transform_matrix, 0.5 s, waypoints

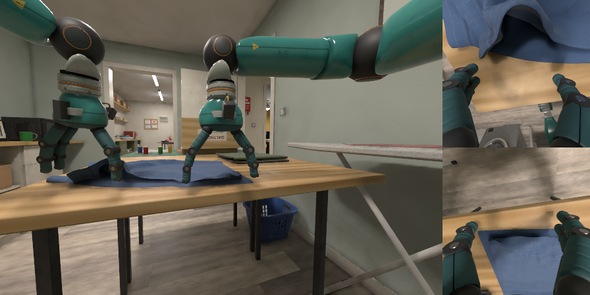R 465 -120 38, 0 0 -100, 10 99 0, 126, tips 0 -73 145, 12 72 146, -12 72 147. L 545 151 46, 15 9 -98, -35 -93 -14, 120, tips 0 69 145, 12 -68 147, -12 -69 147. Base. Camera 174 -27 109, 95 -30 -6, -30 -95 0
right matrix: -0.995 0.101 0.000 0.465 0.101 0.995 -0.003 -0.120 -0.001 -0.003 -1.000 0.038; gripper: 0.126; thumb: 0.000 -0.073 0.145; index: 0.012 0.072 0.146; middle: -0.012 0.072 0.147
left matrix: 0.925 -0.347 0.155 0.545 -0.362 -0.928 0.087 0.151 0.113 -0.137 -0.984 0.046; gripper: 0.120; thumb: 0.000 0.069 0.145; index: 0.012 -0.068 0.147; middle: -0.012 -0.069 0.147
base: 0.000 0.000 0.000

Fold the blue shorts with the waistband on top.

right matrix: -0.997 0.082 -0.005 0.456 0.082 0.997 0.000 -0.120 0.005 0.000 -1.000 0.073; gripper: 0.125; thumb: 0.000 -0.075 0.145; middle: -0.012 0.073 0.147
left matrix: 0.925 -0.346 0.154 0.532 -0.362 -0.928 0.086 0.155 0.113 -0.136 -0.984 0.074; gripper: 0.121; thumb: 0.000 0.068 0.145; index: 0.012 -0.069 0.147
